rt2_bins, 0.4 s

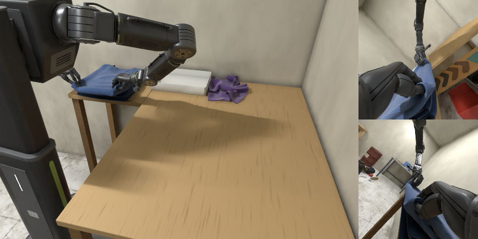R 366 -91 71, 3 56 -83, 4 83 56, 0, tips 14 40 101, 17 52 106, 2 50 105, -11 46 103, -24 46 92. L 354 124 71, 12 -55 -83, -18 81 -56, 0, tips 13 -32 106, 18 -45 106, 4 -45 107, -11 -40 103, -24 -40 92. Base. Camera -588 -723 612, 80 27 -54, 32 -95 0

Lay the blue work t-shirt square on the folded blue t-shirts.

0 128 129 123 128 128 128 255 126 116 138 128 136 133 128 132 131 127 131 128 128 131 128 128 126 123 128 128 128 255 125 142 142 129 119 135 127 122 132 128 125 128 128 125 128 128 128 128
